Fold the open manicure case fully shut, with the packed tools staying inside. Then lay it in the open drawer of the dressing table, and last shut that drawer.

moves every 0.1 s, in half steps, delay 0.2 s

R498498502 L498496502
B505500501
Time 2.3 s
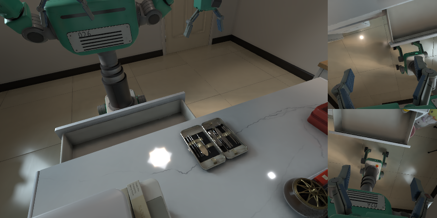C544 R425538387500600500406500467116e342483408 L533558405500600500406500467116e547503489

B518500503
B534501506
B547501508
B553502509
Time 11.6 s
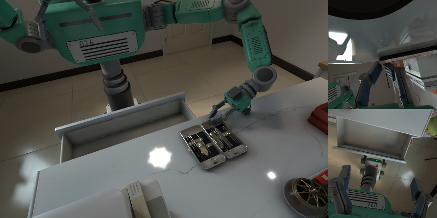C544 R439538361500600500407500463116e356483379 L539614353421550466540499408004e571546446

Le511542516
Le511544518
Le509544516
Le506540509
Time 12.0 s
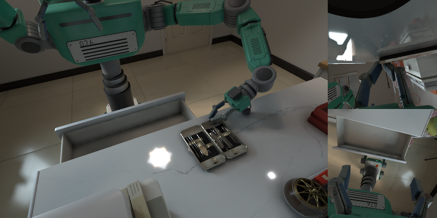C544 R439538361500600500407500463116e356483379 L539614353421551466540499408004e573553450

Le506540511
Le504536509
L498494502503498492500
L498488502507500483500
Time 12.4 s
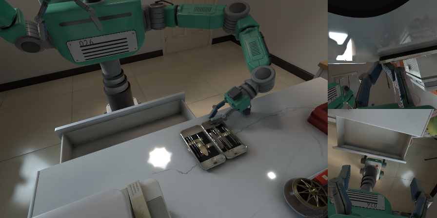C544 R439538361500600500407500463116e356483379 L539614353421551466540499408004e574560452

L494480499513500472500e494460487
L490474498517500462500e490446478
L486472498518500455500e483430471
L487472496519500453500e476424465
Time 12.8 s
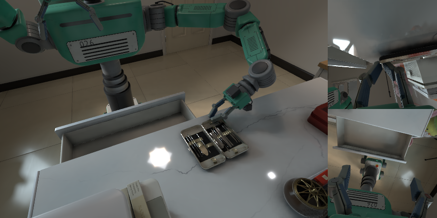C544 R439538361500600500407500463116e356483379 L538612353431566470540500408004e574553451

L485472495521500451500e467424456
L483472495521500451500e459426448
L481474495521500451500
L479478494521500451500
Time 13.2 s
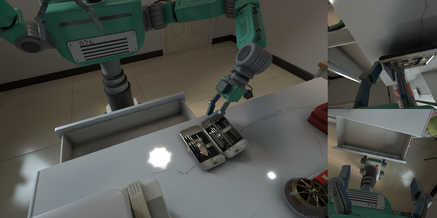C544 R439538361500600500407500463116e356483379 L536607352458589481540500408004e568536444

L479480492521502451500
L477482492521502451500e427446432
L477484492521500451500
L475486491521500453500
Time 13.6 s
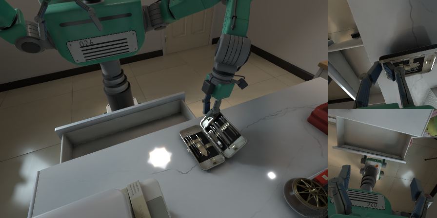C544 R439538361500600500407500463116e356483379 L532604350491600496540499408004e554522431

L473488491521500453500
L473492491521500451500
L473494491521500451500e401500429
L473498491521500451500e402514432
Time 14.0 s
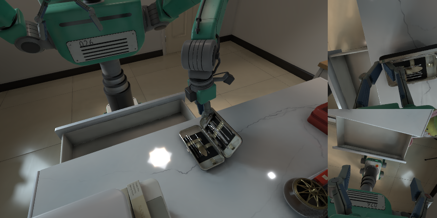C544 R439538361500600500407500463116e356483379 L527602348525596511540499408004e535515417

L475502491521500453500e400526433
L475502491521500453500e399534437
L475504493520500455500e406544445
L479504494518502458500e417550451
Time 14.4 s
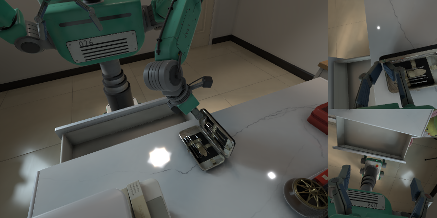C544 R439538361500600500407500463116e356483379 L522603346556580524541500409004e515518404

L485504495514502466500
L488504498510500475510
L494502501506500487506
L497500504
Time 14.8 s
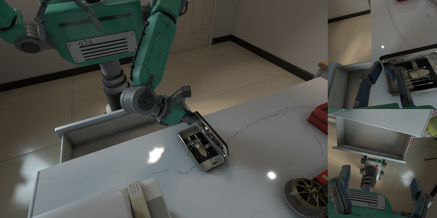C544 R439538361500600500407500463116e356483379 L519604345573560532540499408004e501527397

L494502501
L486504498
L475508491497500508500
L466510488493500515500
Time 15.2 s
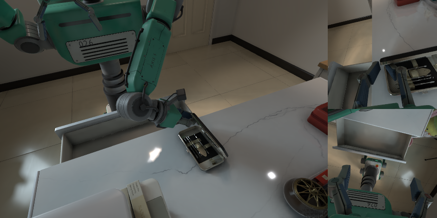C544 R439538361500600500407500463116e356483379 L517605344575558533540500408012e498528396

L460514485491500519500
L460520485490500521500
L464524485490500521500
L472524489490500521500e513516494
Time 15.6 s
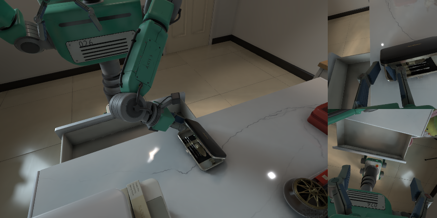C544 R439538361500600500407500463116e356483379 L509608341567568529540500408012e497530395

L477520492493500515500e514516499
L483514495494500511500
L484508497496502511500
L488506498496502511510
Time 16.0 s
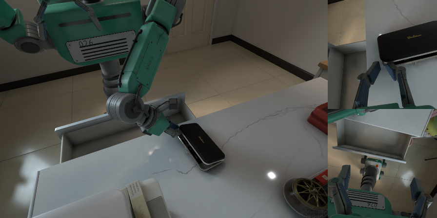C544 R439538361500600500407500463116e356483379 L504612338559576525540499409011e499531395

L492490499499508518500
L494470497501518527500
L503456494504538535500
L512458492507558540500e578470532
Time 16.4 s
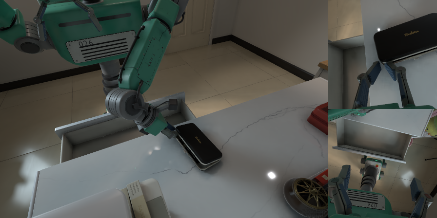C544 R439538360500600500407500463116e356483379 L502611337551583521534503406021e504528397

L526474488509576540500e589486534
L537488484510588536500e592502533
L544496483510592534500e588516532
L541496485510592534500e582528529
